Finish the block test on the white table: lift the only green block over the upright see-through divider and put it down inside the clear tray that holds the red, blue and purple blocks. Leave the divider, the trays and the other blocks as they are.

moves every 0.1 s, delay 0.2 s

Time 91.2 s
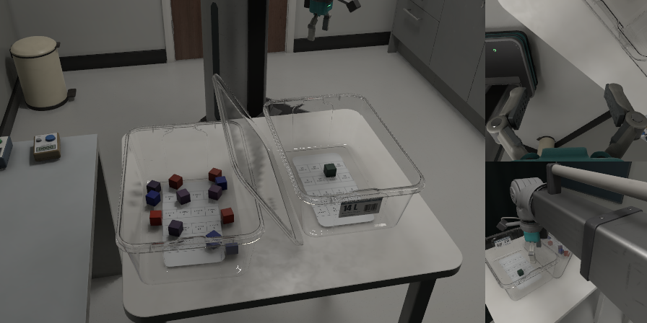C536 R550637572501600500443501418070e548588597

hold
R501500496499501500500
R501500490496502499500
R502499481493504499500
R504498471489506498500
R505497463487508497500
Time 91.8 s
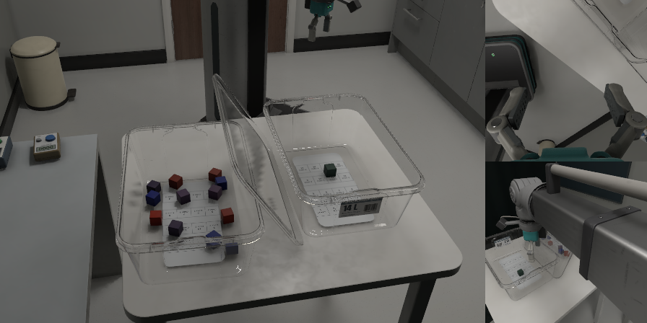C536 R551637566501600493440495420070e548588595

R505496460487510496500
R505495460488512496500
R506495460489513495500
R506495460491514495500
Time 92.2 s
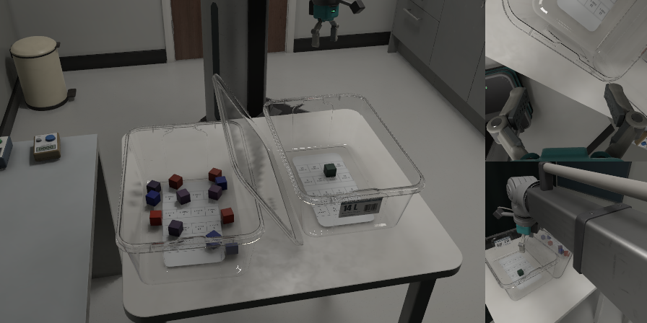C536 R552636551504597476429486431070e549588588

R505496461493515494500
R505497463495515494500
R504497466497516493500
R504498467498516493500
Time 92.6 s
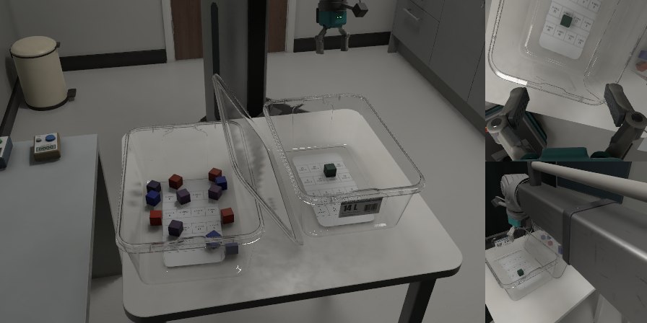C536 R555634534505594466415486450070e550588576

R504499468499516493500
R505499470500515494500
R504500473501514494500
R503500479501511495500
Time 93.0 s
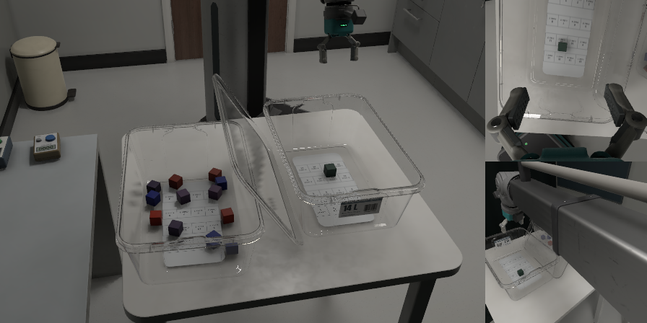C536 R556634520506593463404495472070e551588563

R501500486500508497500
R501499493
R501499497500502499500
hold
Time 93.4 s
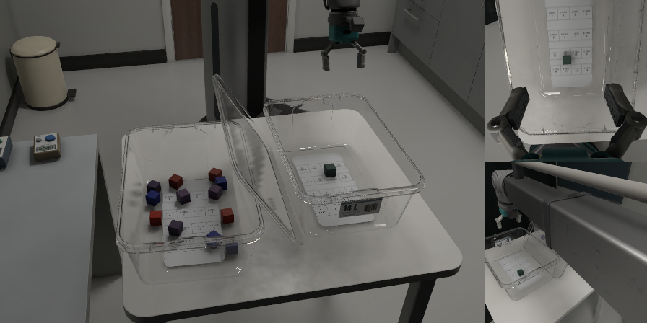C536 R557634514506593463401500484070e552588557

R500500500500500500500
hold
R500501501
R500504500e500505501
R500509500e500509500
R500514500e500514500
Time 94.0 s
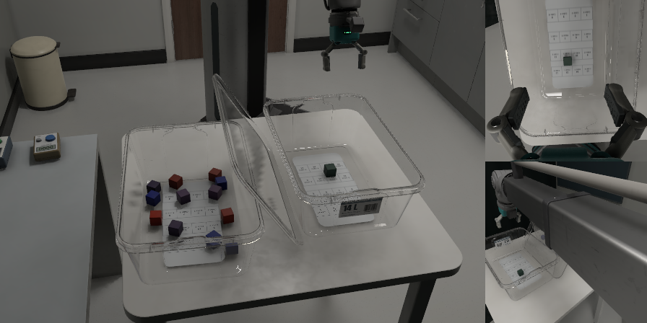C536 R557634514506593463401500484070e552589557

R500519500e500519500
R500523500e500521499
R500526500e500523498
R500528500e500522498
